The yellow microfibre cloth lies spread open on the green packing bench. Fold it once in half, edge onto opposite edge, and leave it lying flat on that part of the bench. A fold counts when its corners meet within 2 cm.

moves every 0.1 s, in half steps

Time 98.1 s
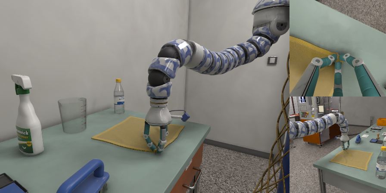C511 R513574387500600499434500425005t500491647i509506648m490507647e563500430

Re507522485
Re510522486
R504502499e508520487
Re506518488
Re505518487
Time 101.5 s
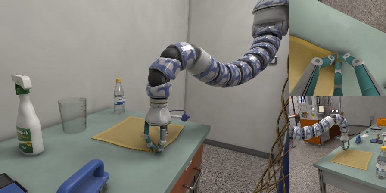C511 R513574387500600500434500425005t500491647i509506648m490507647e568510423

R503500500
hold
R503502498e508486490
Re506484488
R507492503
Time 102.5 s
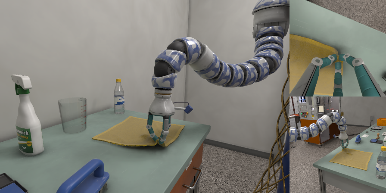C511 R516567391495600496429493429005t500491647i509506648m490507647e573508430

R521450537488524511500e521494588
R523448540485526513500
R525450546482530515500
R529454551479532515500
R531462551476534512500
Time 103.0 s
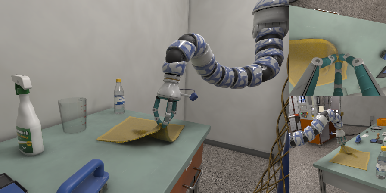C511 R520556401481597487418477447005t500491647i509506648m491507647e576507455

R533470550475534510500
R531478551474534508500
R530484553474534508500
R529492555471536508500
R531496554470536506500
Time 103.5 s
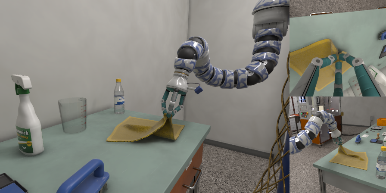C511 R526551412468592476410463476005t500491647i510506648m491508647e578508483

R529504555468536503500
R529510555468534503500
R529522555468534500500
R528526554470532499500e542570583
R528534554470530496500e544596569
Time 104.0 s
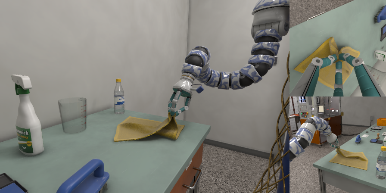C511 R533554424459584466409459509005t500491647i510505648m492508647e586514506

R528544556468530496500e557608567
R530554557469530495500
R528560554475528493500
R526560543484520492500
R517548532493510493500
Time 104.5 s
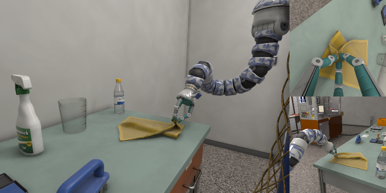C511 R539566435454579459412467535005t500491647i511505648m492509647e599533520

R513536522498504494500
R508520511
hold
hold
hold
hold
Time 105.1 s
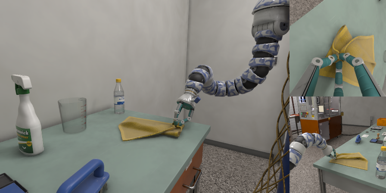C511 R540571439456580459412470537005t500491647i511505648m493509647e602536522

hold
R502498496
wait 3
R502498499t500513493i480490487m514487489
Rt500503496i490496492m505493494
Rt500488499i506505497m490501498
Rt500481500i515510499m482506500
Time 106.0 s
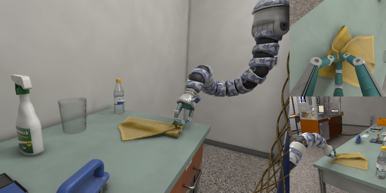C511 R540571438456580459412470537008t500489646i512505647m491508646e602536522

Rt500479501i516511500m481508501
hold
Rt500495500i505503500m494503500
Rm499500500
R502498499502500499500t500501500
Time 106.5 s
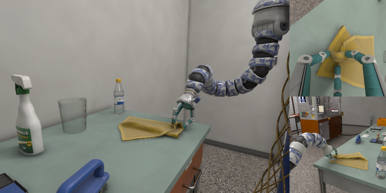C511 R540571438456580459412470537045t500469647i526515647m473515646e602536522

R502496499508502494500
R503494498515502490500
R506494501521502488500
R510494503521502488500e464468469
R514496510522502487500e465454478
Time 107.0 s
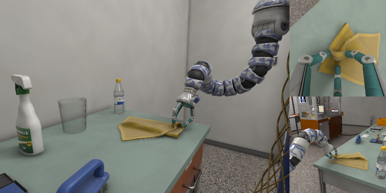C511 R541571439461587469410473535045t500470647i526515647m474515646e597532517

R515494514522502487500e468446486
R519494521522502487500e472456485
R524494524521502485500e477470485
R528496529520502486500e481478487
R529498531518502487500e488476496
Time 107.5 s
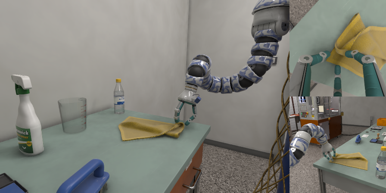C511 R546570445471594484408477532045t500470647i526515647m474515646e591524514

R529498531514502492500e500478510
R527488528508502497500e505478521
R518462519502500503500e501462526
R501440502499498506500e486454515
R462438473500490510500
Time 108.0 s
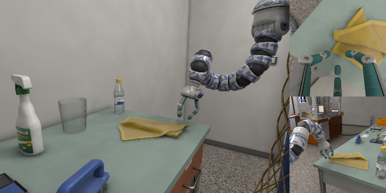C511 R549563449470595488408475531045t500470647i526515647m474515646e591517517

R430454446502480510500e462480449
R411470436508470511500
R411480436512462511500
R414486443516458508500
R420490449518456505500
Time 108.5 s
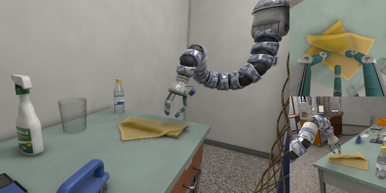C511 R530558437468594486405468505045t500470647i526515647m474515646e582513503

R425492453520458501500
R429496455520458498500
R431496454521458495500e463506389
R432496455521458495500e467496384
R434498456520460493500
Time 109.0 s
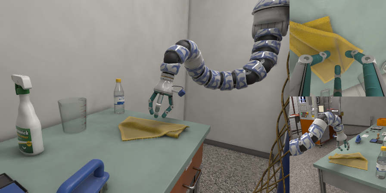C511 R514556427476596490408474471045t500470647i526515647m474515646e573512481

R436506462520462493500
R440512464519464492500
R450510467516468491500
R454506469514472492500
R459508470511474492500
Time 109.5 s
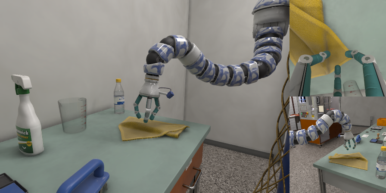C511 R501558420485599496417485446045t500470647i526515647m474515646e568506455

R460506472511476492500
R464508474511478492500
R464508474510478493500
R466506475508480494500
R468508479507482493500
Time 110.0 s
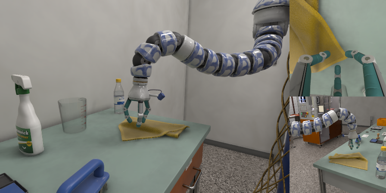C511 R493560414492600500426494433045t500470647i526515647m474515646e561497436

R468508479507484493500e454444459
R469504480507486495500e454440466
R478504486505490497500e463452482
R488500489503494498500e471460491
R491500491502496499500
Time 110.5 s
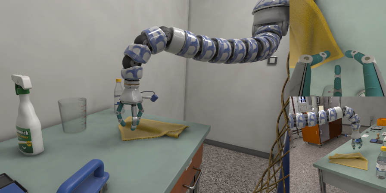C511 R488562410497600504432501427045t500470647i526515647m474515646e553485429

R493500493502496499500e476470500
R491500491499496498500e471474511
R494504492499496498500e470476516
R495502496500496497500e468474525
Re475476523
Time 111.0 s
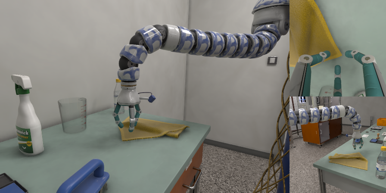C511 R485563409498600504434502425045t500470647i526515647m474515646e547479431

R502496503e484488516
Re491494509
hold
R506500501
R504500499
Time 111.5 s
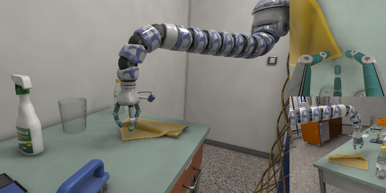C511 R485562409499600505434503425045t500470647i526515647m474515646e545477433

hold
R506502501
R508512501e499500498
R511522502501502502500e501482492
R517530503e506476484
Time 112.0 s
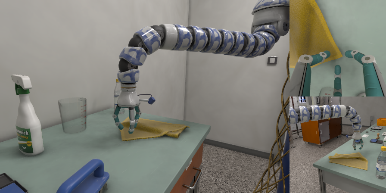C511 R486565409498600505434503425045t500470647i526515647m474515646e545476433

R521538505500504500500e507492485
R515540504e504516492
R512540504
R507526500
R507520500
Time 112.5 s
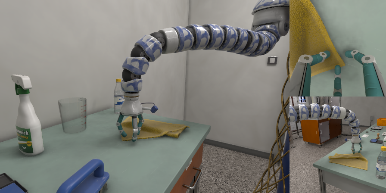C511 R488573410499600504433502426045t500470647i526515647m474515646e546476431

R504514499
hold
hold
Rt500501500i499499500m501500500
R502498503t500505500i496498500m504498500
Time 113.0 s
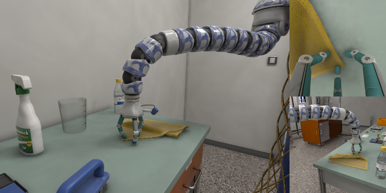C511 R489575410499600505433502426044t500470646i526515647m474515646e546478431

R505498507
R507498510t500505500i496498500m504498500
R510500510t500505500i496497500m504498500
R507500510t500504500i496497500m504498500
R504498509t500504500i496497500m504498500
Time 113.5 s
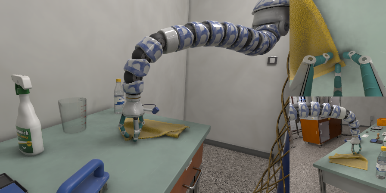C511 R490575412498600504433502426029t500478646i520511647m480512646e546474432

R505500511t500504500i496498500m504498500
R507500510t500504500i495498500m504497500
Rt500504500i495498500
R504498502t500503501i495497500m503497501
Rt500503501i495497500m503498501
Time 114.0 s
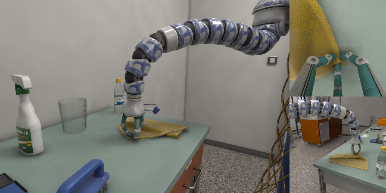C511 R490575414499600505433503426016t500485646i514508647m485509646e545471433

Rt500503501i495497500m503498501
Rt500504500i495497500m504497500
Rt500505500i495497500m505497500
Rt500505500i495497500m505497500
Rt500505500i495497500m505497500
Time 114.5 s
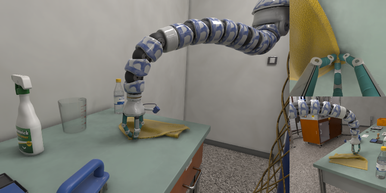C511 R490575414499600505433503426007t500489648i509505648m489506648e545471433

Rt500501499i493496499m502499499
Ri492495498
Rt500508497i491495495m508495496e497506502
Rt500513494i486492490m515492492
R500500500t500517492i480489486m521489488e491502509
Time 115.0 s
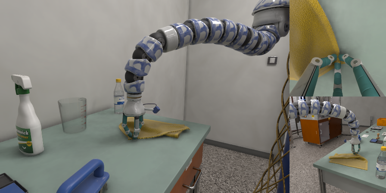C511 R490575414499600505433502426005t500490647i507505649m489506647e545471433

Re492506513
Ri481488486
Re494508512
R500500497
Re493512515
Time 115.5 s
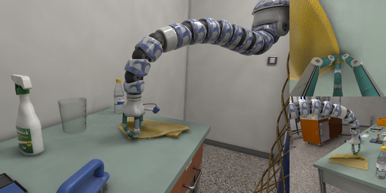C511 R490575414499600505433503426004t500490647i507505648m490506647e544471435

R500500500
hold
hold
hold
hold
Re498530526
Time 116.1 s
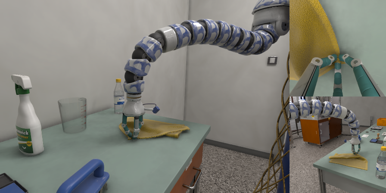C511 R490575414499600505433503426004t500490647i507505648m490506647e544471436

Re499538530
Re500540534
R504500499500500500500e503536525
R503502498
Re505538514
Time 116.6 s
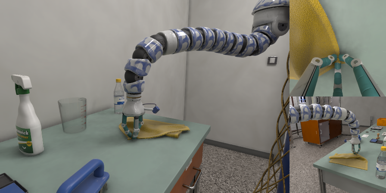C511 R490575414498600505433503426004t500490647i507505648m490506647e544476441

R503502500e504544517
R502500499e503548515
Re507550510
Re508546504
R503486500498502501500
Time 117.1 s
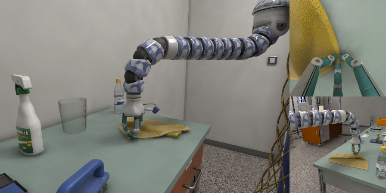C511 R490574414499600505433503426004t500490647i507505648m490506647e545485444

R503464505498502504500e509508523
R503440515497506507500
R503424525496510508500
R501418536494514509500
R501422550493516507500
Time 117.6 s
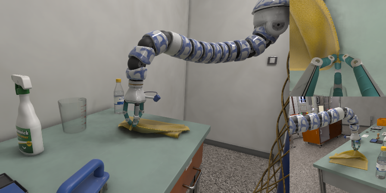C511 R490561419493600502428497431004t500491647i507505648m490506647e549485453

R499426562490518510500
R500440573486520508500
R499450579479520508500t500515492
R498460584476520507500
R499472586473520507500
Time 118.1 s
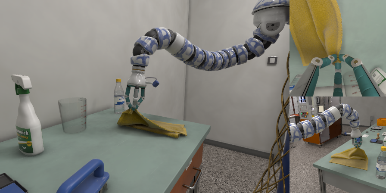C511 R489549435486598490419483444004t500491647i507505648m490507647e557489469

R497480590472522505500
R498492592471522504500
R497502593468520503500
R498516594467520501500
R499532596464520498500
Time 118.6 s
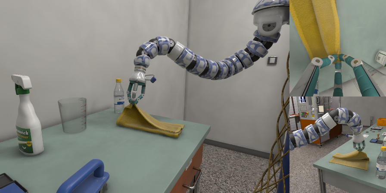C511 R488548455480593469412469464004t500491647i508505649m491507647e564499484

R500550593462520495500
R498568587463520492500
R499578574466518490500
R501582550473512490500
R501572533481508491500
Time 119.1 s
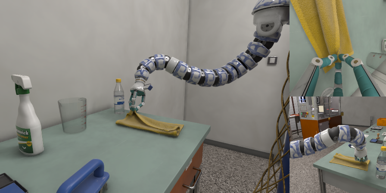C511 R487564471481584448407469483004t500491647i508505649m491507647e565516502

R502558516491504494500
R500536507
R503518500499500498500
R503506500
hold
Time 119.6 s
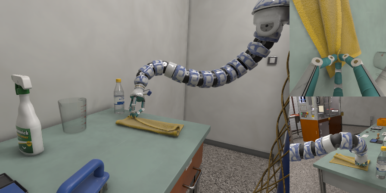C511 R487571473482582446406470486004t500491647i508505649m491507647e565521508

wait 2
Rt500513493i482489487m516489489
Rt500501497i495497494m504496495
Rt500486500i511506498m489504499
Rt500481500i518510499m483508500
Rt500479501i520511500m482509501
Rt500485500i513507500m489506501
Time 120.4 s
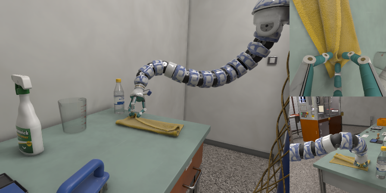C511 R487571473482582446406470486035t500474647i522512647m478513646e565521508

Rt500490500i505503500m494503500
hold
R503498498506500498500t500497500i499500500m499500500
R503496498518500495500t500507498i491495497m508495497
R503494498530500491500t500516495i482490492m518489492
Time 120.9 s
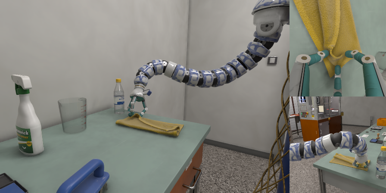C511 R487571473483585449405472484045t500466646i525515646m475515646e564520507

R504494499536500489500t500524492i474485486m527485486e477450467
R508496504538500488500t500517494i481489490m520489490
R510498510538500488500t500506499i494496498m507496498
R512494516536500489500t500499503i501502504m499501504
R515498521536500489500t500497503i503503504m497503504
